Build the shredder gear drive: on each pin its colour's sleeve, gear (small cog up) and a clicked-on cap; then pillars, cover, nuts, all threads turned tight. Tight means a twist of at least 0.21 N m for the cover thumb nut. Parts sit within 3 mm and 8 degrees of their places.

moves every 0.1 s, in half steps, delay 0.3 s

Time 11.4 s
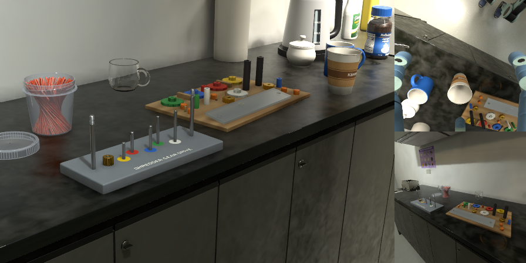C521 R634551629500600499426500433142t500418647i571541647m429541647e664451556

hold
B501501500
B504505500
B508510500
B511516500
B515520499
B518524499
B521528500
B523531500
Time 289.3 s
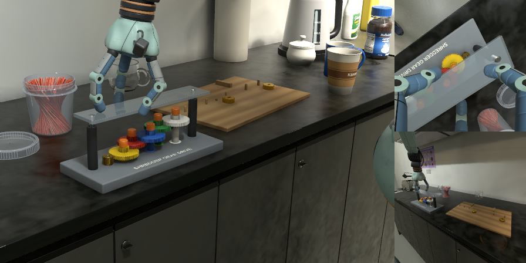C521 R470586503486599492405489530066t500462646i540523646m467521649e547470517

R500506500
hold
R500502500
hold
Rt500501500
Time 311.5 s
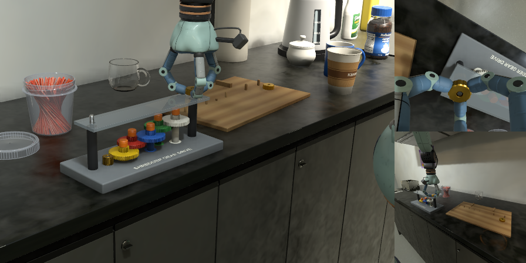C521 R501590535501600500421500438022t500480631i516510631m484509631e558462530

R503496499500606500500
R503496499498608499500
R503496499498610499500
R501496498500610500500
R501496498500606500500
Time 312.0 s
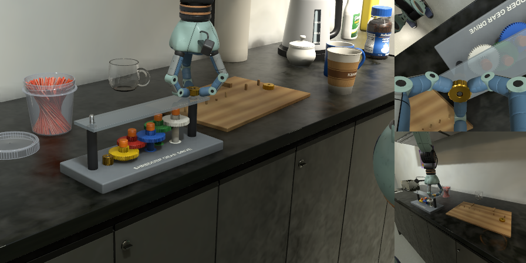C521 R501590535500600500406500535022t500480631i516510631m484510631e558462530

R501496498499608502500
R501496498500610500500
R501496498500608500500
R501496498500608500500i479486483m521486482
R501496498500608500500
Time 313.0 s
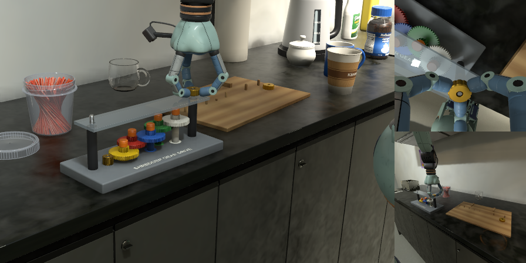C521 R501590535500600500575500566022t500480631i517509631m484509631e558462530

R498496499500522500500
hold
hold
Rt500509495i488492493m511492492
R498498499500494500500t500500499i499500500m501500500
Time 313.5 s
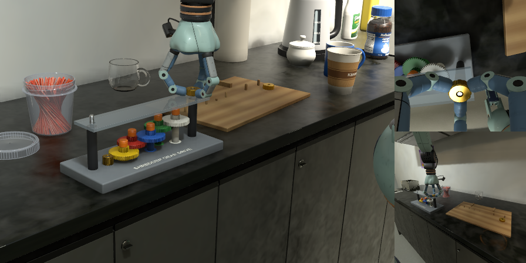C521 R501590535500600500599500513022t500480631i517509632m484509631e558462530

R498498499500482500500t500498500i501501500m499501500
R498500499500464500500t500496500i503501500m497502500
R501500498500440500500
R500500500500418500500i502500499
R500500500500400500500
R500500500500388500500m499500500
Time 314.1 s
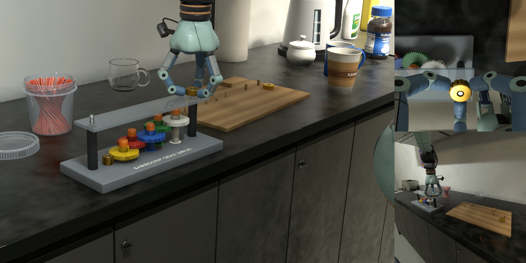C521 R501590535500600500594500533029t500477632i519511633m481511632e558462530

R500500500500384500500i501501500m499501500
R500500500500382500500
R500500500500382500500m499501500
R500500500500382500500t500500501
R500500500500382500500i501500501
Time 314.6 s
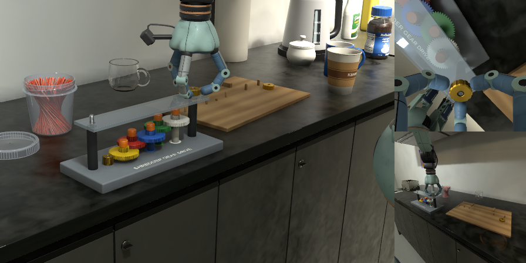C521 R501590535500600500524500597032t500475632i521512632m480512632e558462530

R500500500500384500500
R500500500500382500500m499500500
R500500500502382501500
R500500500502382501500
R500500500500384500500
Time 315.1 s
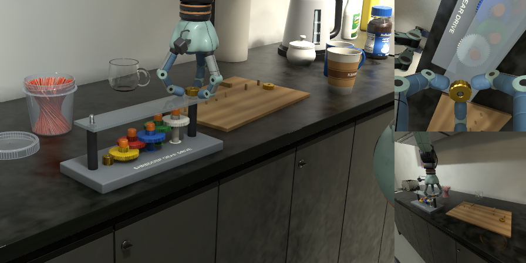C521 R501590535500600500423501564034t500475633i522512633m479513632e558462530

R500500500500384500500
R500500500500384500500
R500500500500382500500
R500500500500380500500
R500500500502382501500
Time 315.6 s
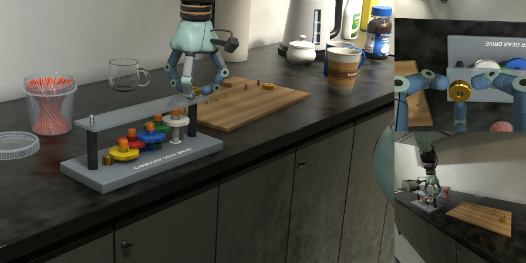C521 R501590535500600500409500459034t500475633i522512633m478513632e559462530

R500500500502382501500
R500500500502382501500
R500500500500382500500
R500500500500382500500
R500500500502382501500
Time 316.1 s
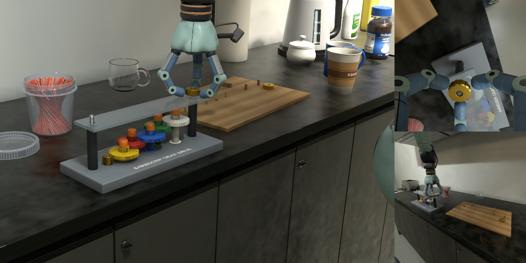C521 R501590535500600500498500400034t500475633i522512633m478513632e559462530

R500500500502384501500
R500500500500392500500
R500500500500432500500
R500500500500476500500
hold
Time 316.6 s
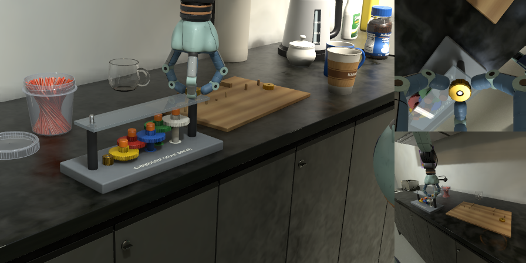C521 R501590535500600500589500454034t500475633i522512633m478513632e559462530

hold
R500500500500504500500t500505500i495498500m504498500
R500500500500508500500
R500500500500520500500t500505500i495498500m504498500
R500500500500536500500t500499499i500500499m504497500
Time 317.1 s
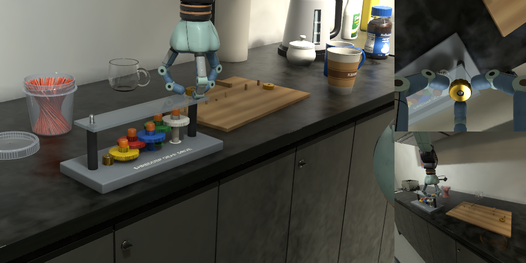C521 R501590535500600499596500472034t500475633i522512633m478513632e559462530

R500500500500560500500t500498499i500500499m504497500
R500500500500582500500t500503497i493497496m504497497
R500500500500596500500t500511494i485492491m512492491
R500500500500606500500t500516491i479488485m518489485
R500500500500608500500t500517490i478488483m520488483
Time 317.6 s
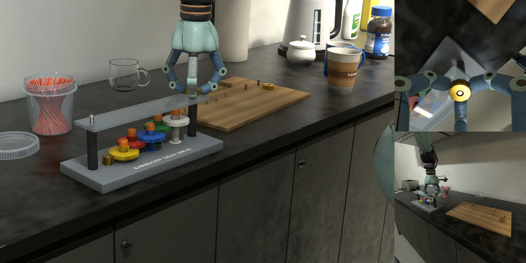C521 R501590535500600500580500440027t500477632i519511633m483511633e559462530

R500498500498610499500t500518488i477486481m522487480
R500498500498608499500t500517489m522487481
R500498500500610500500i478486482
R500498500500608500500
R500498500498608499500
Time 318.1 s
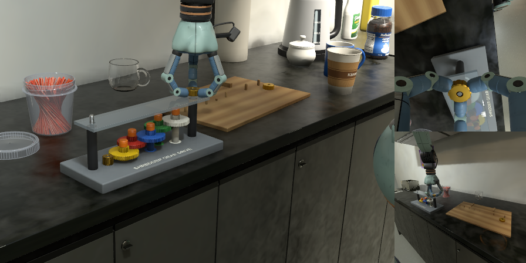C521 R501590535500600500492500400022t500480631i516510632m484510632e558462530

R500498500498610499500
R502498501500608500500
R503498499500608500500
R503498499499608502500
R503498499499608502500
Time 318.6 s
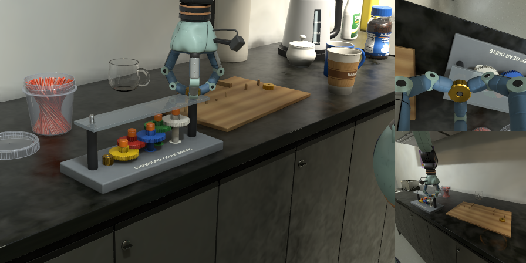C521 R501590535501600500410500456022t500480632i516510632m484510632e558462530

R501496498500610500500
R501496498500608500500
R501496498500608500500
R501496498499608502500i479486482m522486480
R501496498499610502500
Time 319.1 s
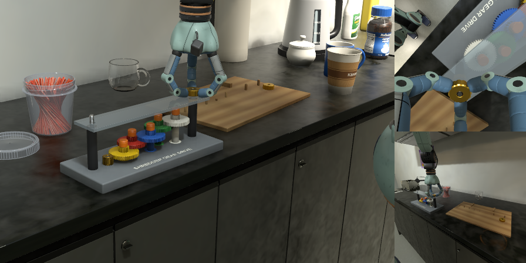C521 R501590535500600500416500554022t500480632i516510632m484510632e558462530

R501496498500608500500
R501496498500608500500
R501496498500608500500
R501496498500608500500
R501496498500610500500
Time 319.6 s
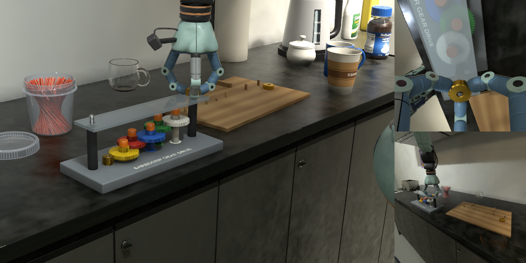C521 R501590535500600500503500600022t500480632i516510632m484510632e558462530

R501496498500606500500
R501496498500608500500
R499496497500602500500
R499496497500562500500
R499496497500522500500
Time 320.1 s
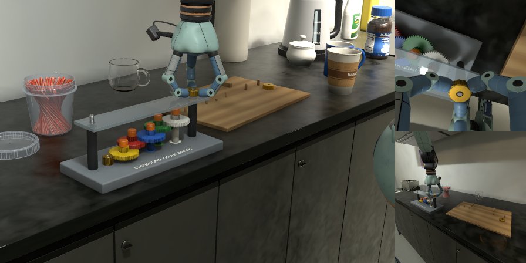C521 R501591535500600500587500549022t500480632i517509632m484510632e558462530

hold
hold
R500496500500498500500t500513492i483489487m517488485
R500498500500494500500t500505498i493496497m506495496
R499498497500482500500t500499500i501500500m500501500
R499498497500466500500t500497500i502501500m498502500
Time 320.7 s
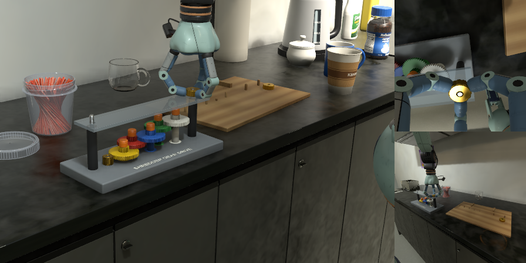C521 R501591535500600500599500512022t500480632i517509632m484510632e558462530

R500500500500440500500t500496499i503501499m497502499
R500500500500416500500
R500500500500402500500t500499500m499501500
R500500500500396500500
R500500500500392500500i501500500m499501500
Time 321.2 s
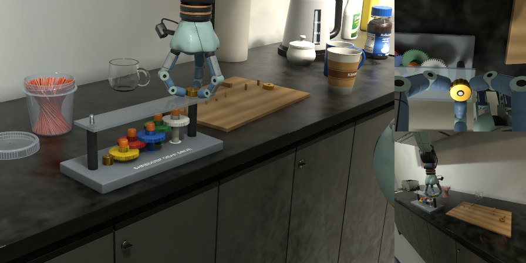C521 R501590535500600500592500539029t500477632i519511633m482511632e558462530

R500500500500392500500i501501500m499500500
R500500500502390501500m498500501
R500502500502392501500t500499501i501501501
R500500500500392500500
R500500500500392500500
